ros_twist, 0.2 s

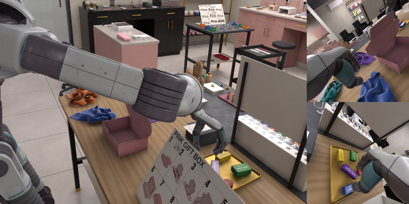R 687 -341 115, -18 -21 -96, 81 -58 -2, 52, tips 21 22 153, 30 94 155, 5 94 155. L 428 278 183, 19 -5 -98, -93 30 -20, 31, tips 21 -32 153, 30 -83 154, 6 -83 154. Base. Camera 36 -1096 794, 42 80 -44, 89 -45 3

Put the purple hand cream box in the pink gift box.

right_twist: {linear: {x: 0.140, y: -0.067, z: -0.054}, angular: {x: -0.02, y: 0.01, z: -0.03}}
right_gripper: {position: 0.052}
right_thumb: {thumb_x: 0.000, thumb_y: 0.000, thumb_z: 0.000}
right_index: {index_x: 0.000, index_y: 0.000, index_z: 0.000}
right_middle: {middle_x: 0.000, middle_y: 0.000, middle_z: 0.000}
left_twist: {linear: {x: 0.000, y: 0.000, z: 0.000}, angular: {x: 0.00, y: 0.00, z: 0.00}}
left_gripper: {position: 0.031}
left_thumb: {thumb_x: 0.000, thumb_y: 0.000, thumb_z: 0.000}
left_index: {index_x: 0.000, index_y: 0.000, index_z: 0.000}
left_middle: {middle_x: 0.000, middle_y: 0.000, middle_z: 0.000}
cmd_vel: {linear: {x: 0.000, y: 0.000}, angular: {z: 0.00}}
